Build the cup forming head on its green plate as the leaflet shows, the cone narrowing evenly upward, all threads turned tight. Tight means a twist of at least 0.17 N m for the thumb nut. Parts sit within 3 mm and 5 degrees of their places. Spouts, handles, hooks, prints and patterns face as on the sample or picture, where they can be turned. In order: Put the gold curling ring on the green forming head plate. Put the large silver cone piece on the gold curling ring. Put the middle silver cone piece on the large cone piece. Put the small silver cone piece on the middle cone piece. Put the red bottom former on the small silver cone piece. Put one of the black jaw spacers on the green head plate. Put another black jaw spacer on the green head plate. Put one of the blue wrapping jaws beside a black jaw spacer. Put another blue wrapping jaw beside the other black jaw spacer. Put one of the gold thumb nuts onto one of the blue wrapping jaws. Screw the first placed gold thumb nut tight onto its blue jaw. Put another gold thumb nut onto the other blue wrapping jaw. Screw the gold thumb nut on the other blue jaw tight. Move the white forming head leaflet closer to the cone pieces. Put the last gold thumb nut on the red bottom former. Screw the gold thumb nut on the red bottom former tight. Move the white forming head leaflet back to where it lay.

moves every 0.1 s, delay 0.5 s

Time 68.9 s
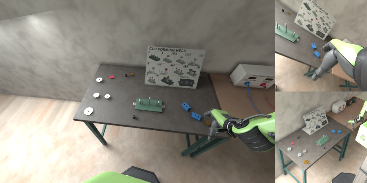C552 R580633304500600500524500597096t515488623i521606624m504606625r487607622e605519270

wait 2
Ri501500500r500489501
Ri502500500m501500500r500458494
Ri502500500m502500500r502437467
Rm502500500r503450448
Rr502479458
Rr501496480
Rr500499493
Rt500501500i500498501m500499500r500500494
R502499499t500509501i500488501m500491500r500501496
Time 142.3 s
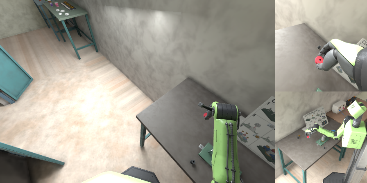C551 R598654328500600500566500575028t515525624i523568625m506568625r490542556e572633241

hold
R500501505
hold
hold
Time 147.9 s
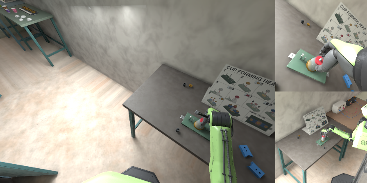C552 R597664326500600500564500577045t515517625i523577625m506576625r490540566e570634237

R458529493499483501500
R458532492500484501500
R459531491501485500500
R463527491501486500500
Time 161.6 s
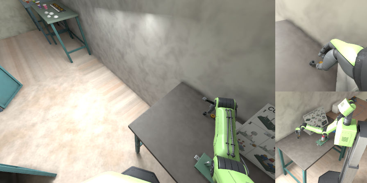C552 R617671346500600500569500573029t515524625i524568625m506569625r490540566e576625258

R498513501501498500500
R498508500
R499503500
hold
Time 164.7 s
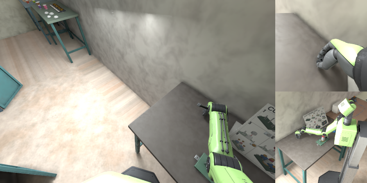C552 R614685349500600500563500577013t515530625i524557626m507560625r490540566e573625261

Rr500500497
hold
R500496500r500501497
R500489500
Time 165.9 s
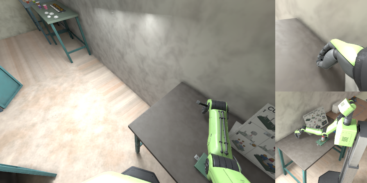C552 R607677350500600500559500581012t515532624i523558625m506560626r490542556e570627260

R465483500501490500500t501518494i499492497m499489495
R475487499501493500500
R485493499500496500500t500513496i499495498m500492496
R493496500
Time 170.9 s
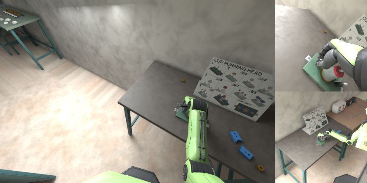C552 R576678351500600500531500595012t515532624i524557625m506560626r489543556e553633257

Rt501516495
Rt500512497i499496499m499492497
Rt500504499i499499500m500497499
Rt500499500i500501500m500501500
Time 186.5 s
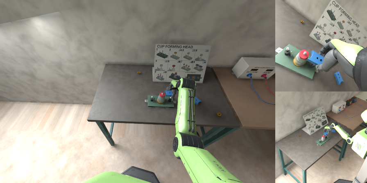C552 R558662374500600500507500600035t514521624i524570625m506571626r490543555e546621278

R500511500501500500500
R500509500t503521495
R500507500
R500506500500500500500
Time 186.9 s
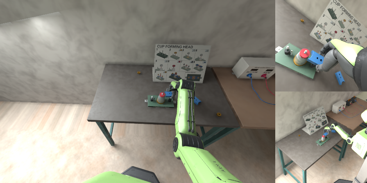C552 R558666374500600500507500600035t514521624i524570625m506571626r490543555e546622278

R500504500
hold
hold
hold
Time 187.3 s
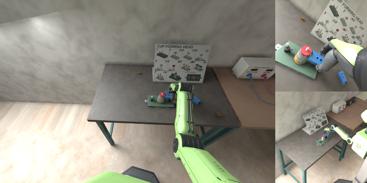C552 R558670374500600500507500600035t515521624i524570625m506570626r490543555e546622278

R500502500
R500506500
R500508500
R499507500
R499505500
hold
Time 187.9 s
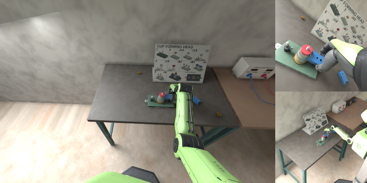C552 R558671374501600500507500600035t516520624i524570625m506570626r490543555e546622278

hold
hold
hold
R500502500
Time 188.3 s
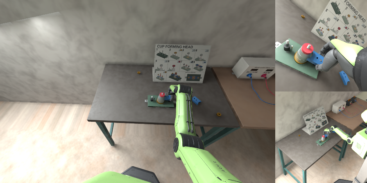C552 R558674374501600500507500600035t516520624i524570625m506570626r490543555e546622278

R500504500t500521495
R500506500
R500505500500500500500
R500503500
hold
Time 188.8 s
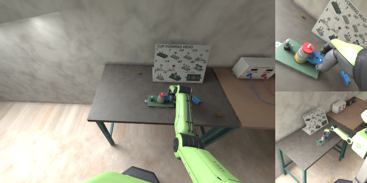C552 R558675374501600500507500600035t516520624i524570625m506570626r490543555e546622278

R500500499
hold
Rt501516496i499493498m500492497
Rt500505499i500498499m500497499
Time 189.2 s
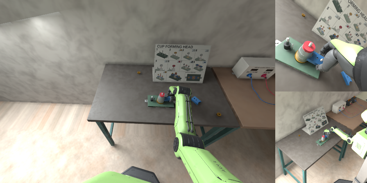C552 R558677374501600500507500600035t515521624i524570625m506570626r490543555e546621278

Rt500499500i500501500m500501500
Rt500498500i500502500m500502500
Rt500497500i500503500m500503500
Rt500496500i500504500m500504500
Rt500495500i500506500m500507500r500498505
Rt500498500m500505499r500499505
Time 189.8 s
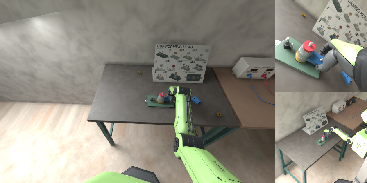C552 R558677374501600500507500600037t515519624i524571625m506571626r490543555e546622278

Rr500499505
Rr500499506
hold
Rr500499504
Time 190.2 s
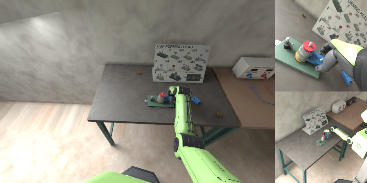C552 R558677374501600500507500600046t515515624i524576625m507576626r490542556e546622278

hold
hold
R500492500
R501485500
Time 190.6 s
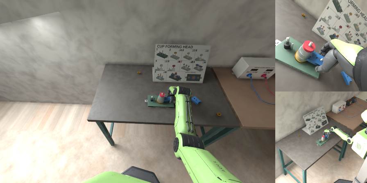C552 R558677374501600500507500600049t515514624i524578625m507579625r490541564e546622278

R510479496499504501500
R521481490498508502500
R534493484498512502500
R543507479497515502500
R548515475496517502500
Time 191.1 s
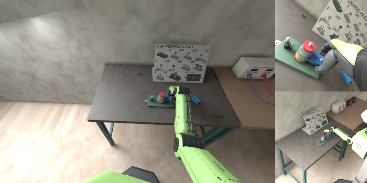C552 R558675374501600500507500600049t515514624i524578625m507579625r490540566e546622278

R548515474497518501500
R548513474498518501500
R548512473498517500500
R549510472498517500500
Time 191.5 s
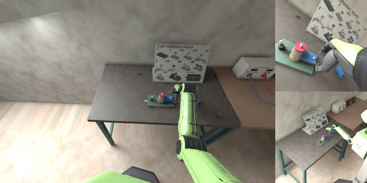C552 R568670369498600498520502598049t515515624i524578625m507579625r490540566e552624274

R548509470499517500500
R548506470500518499500
R548504470500517499500
R548501469500517498500
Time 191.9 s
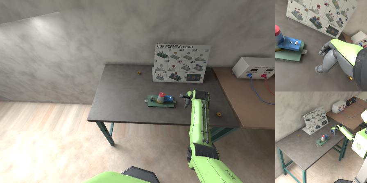C552 R587676359495600495544507590049t515515624i524578625m507579625r490540566e562626267

R547500468500517498500
R547498468501517498500
R546496468502517497500
R542495470502515497500
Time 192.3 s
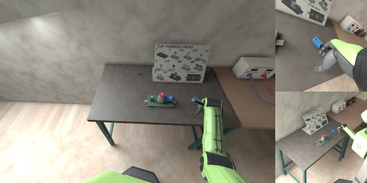C552 R607680347494600495565508576049t515515624i524578625m507579625r490540566e572627259

R536494474502513497500
R527494480501510498500
R518495487501506498500
R509497493500503499500
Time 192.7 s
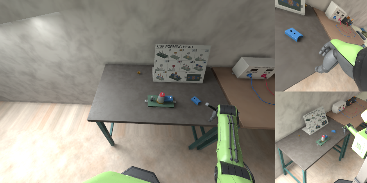C552 R626679334496600497581505558049t515515624i524578625m507579625r490540566e582625251

hold
hold
R500500500
B500500501
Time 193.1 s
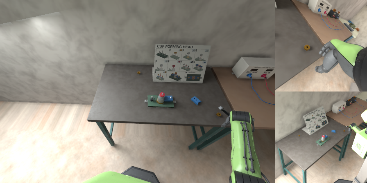C552 R639677325499600500590501543049t515515624i524578625m507579625r490540566e587623246

B504500510
B511500527
R499500502 B519501545
B525501558
R499501504 B527501564
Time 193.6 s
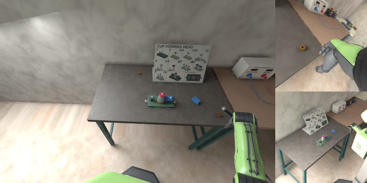C552 R641677324500600500591500542049t515515624i524578625m507579625r490540566e588623245

B527501563
B523501557
B518501543
B510500524
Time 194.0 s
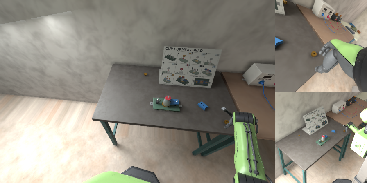C551 R641677324500600500591500542049t515515624i524578625m507579625r490540566e588623246

R500499498
R501499497
R500499497
hold
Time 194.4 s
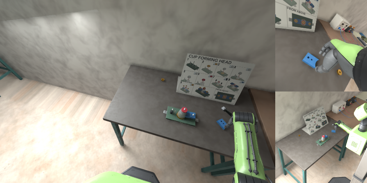C552 R641677324500600500591500542049t515515624i524578625m507579625r490540566e588623245

hold
hold
hold
hold
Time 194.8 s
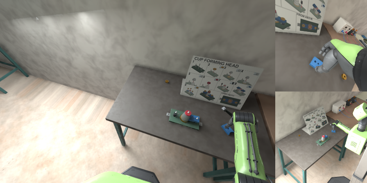C551 R641677324500600500591500542049t515515624i524578625m507579625r490540566e588623246

R502499497500501500500t500497500i500504500m500503500
R504500496500503500500
R503500496
R501500498
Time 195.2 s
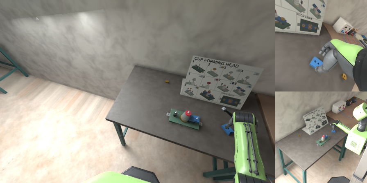C552 R641677324500600500591500542049t515515624i524578625m507579625r490540566e588623245

hold
hold
hold
R499504503500498500500i500499500m500499500
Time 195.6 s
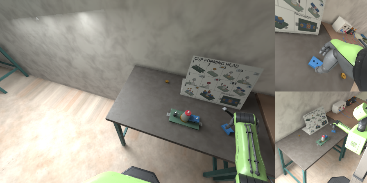C552 R642677322500600500592500539055t515512624i524582625m507582625r490540566e589623245

R498508505499495500500
R497515506499493499500
R498519506499493499500t500501500
R499519504500496500500
R499516502501498501500
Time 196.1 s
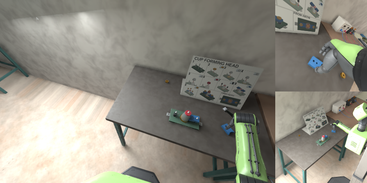C552 R642677323500600500592500540055t515512624i524582625m507582625r490540566e588623245

R499510500
R500504499501500500500
hold
hold
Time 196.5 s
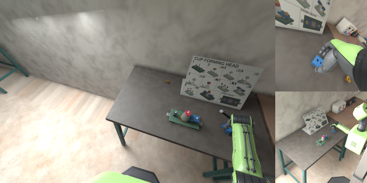C552 R641684325500600499588500548054t515512624i524581625m507581625r490540566e587623248

hold
Rt500505500i500495500m500495500
hold
Rt500505500i500495500m500495500
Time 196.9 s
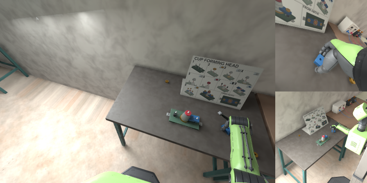C552 R641687325500600500588500548054t515512624i524581625m507581625r490540566e586624248

Rt500504500i500496500m500496500
Rt500504500i500496500m500496500
Rt500504500i500496500m500496500
Rt500499500i499500500m500496500
Rt500499500m500496500
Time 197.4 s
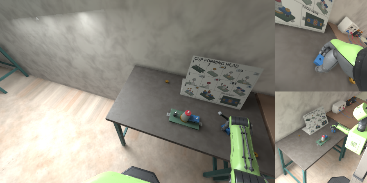C552 R641687325500600500588500548045t515517624i524577625m507576625r490540566e586624248

Rt500501500m500501500
Rt501510498i500496499m500498499r500500499
Rt501517497i500492499m500494498r500500497
Rt502521495i499490498m499490497
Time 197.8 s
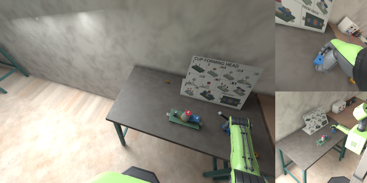C552 R641687325500600500588500548039t515519625i524574625m507572625r490540566e586624248

Rr500500497
Ri499490498m499490497r500500497
hold
Rr500500497
hold
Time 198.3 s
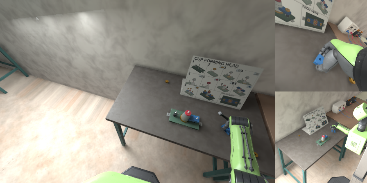C552 R641687325500600500588500548036t515521624i524573625m507571625r490540565e586624248

Rt501510498i500495499m500495498r500500499
Rt500501500i499500500m500499500r500500502
Rt500499500i500502500m500502500r500500502
Rt500498500i500503500m500503500
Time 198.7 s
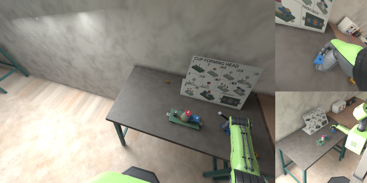C552 R641687325500600500588500548035t515521624i523573625m506570625r490540559e586624248

Rt500497500i500504500m500504500
hold
Ri500501500m500503500r500500501
Rt500499500r500500503
Rm500502500r500500504
hold
Rr500500502
Rt500499500
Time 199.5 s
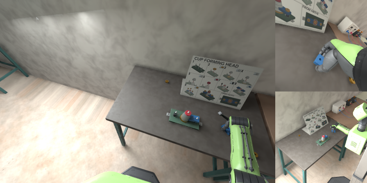C552 R641687325500600500588500548045t515517624i523577625m506576625r490540561e586624248

Rr500500501
Rt500505500i500496500m500495500
hold
Ri500496500
Rt500499500i500501500m500496500
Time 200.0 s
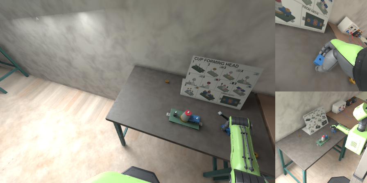C552 R641687325500600500588500548046t515516624i523577625m506577625r490540565e586624248

Rm500496500
Rm500498500
Rt501509499i500497500m500499499r500500499
Rt501517497i500493499m500496498r500500497
Rt502522495i499490498m500492497
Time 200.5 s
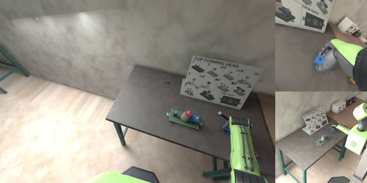C552 R641687325500600500588500548039t515519624i523575625m506572625r490540566e586624248

Rt501519495m500491497r500500497
Ri499490498m500489497r500500497
hold
Rr500500497
Rt502519496
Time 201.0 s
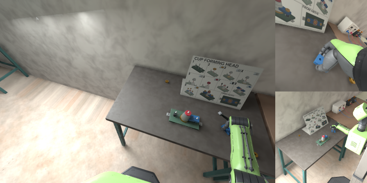C552 R641687325500600500588500548037t515521624i524574625m506572625r490540565e586624248

Rr500501497
Rt501510498i500495499m500495498r500500499
Rt500500499i500501500m500500501r500500502
Rt500499500i500502500m500502500
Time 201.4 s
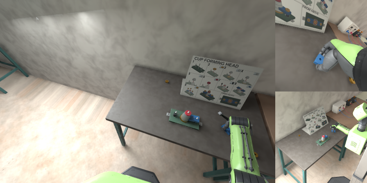C552 R641687325500600500588500548035t515522624i524573625m507571625r490540560e586624248

Rt500498500i500503500m500503500
Rt500497500i500504500m500504499
Ri500502500m500503500
Ri499500500m500503500r500500501
Rt500499500i500499500r500500503
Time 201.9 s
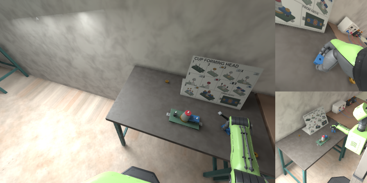C552 R641687325500600500588500548038t515520624i524574625m507572625r490540559e586624248

Rt500499500i500500501r500500504
Rr500500504
Ri500501500
hold
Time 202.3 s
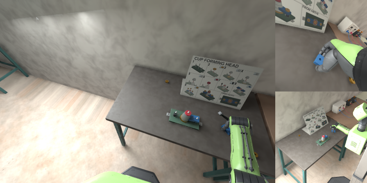C552 R641687325500600500588500548044t515517624i524577625m507576625r490540561e586624248

Rr500500501
Rt500505500i500495500m500495500
Ri500495500
Ri500495500
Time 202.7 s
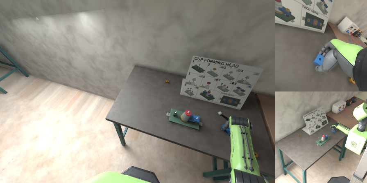C552 R641687325500600500588500548046t515517624i524578625m507577625r490540565e586624248

Rt500498500i500501500m500495500
Ri500501500
Rt501501500i500499500m499500500
Rt501511499i500495499m499499499r500500499
Rt501518497i499491499m500496498r500500497
Rt501520496i499490498m500491497
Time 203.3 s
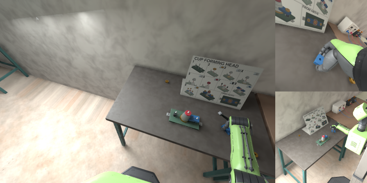C552 R641687325500600500588500548038t515520624i524574625m507573625r490540566e586624248

Rr500500497
Rt502519496i499489498m499489497r500500497
hold
Rr500500497
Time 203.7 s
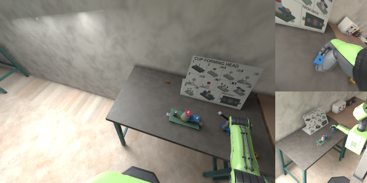C552 R641687325500600500588500548038t515520624i524573625m506572625r490540566e586624248

hold
Rr500501497
R500496500500501500500
R500489500500502500500
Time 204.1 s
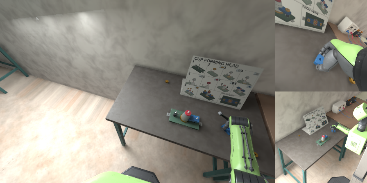C552 R641687325500600500588500548035t515521624i524572625m506571625r490540561e586624248

R493484500500500500500m500491497r500501498
R479484500499497500500
R464487498499492500500
R454491495498488500500
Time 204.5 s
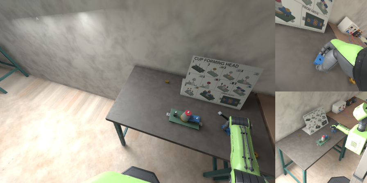C552 R641687325500600500588500548035t515521624i524572625m506570625r490541558e586624248

R449494492498486500500
R447493490499486500500
R448492488499487501500
R448489485499488501500
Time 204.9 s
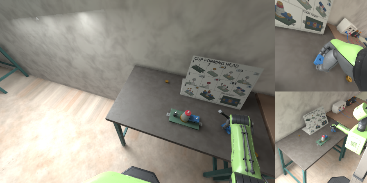C552 R636681325500600499587500550035t515521624i524572625m506570625r490542556e584626243

R450487483500488501500
R451485481500488501500
R453483478500489501500
R455481476500489501500
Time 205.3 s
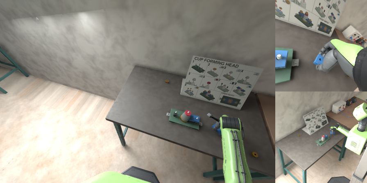C552 R616678321501600498576500565035t515521624i524572625m506570625r490542556e577632232

R457479475500490501500
R459478473501490501500
R463477473501491501500
R468478475501493501500
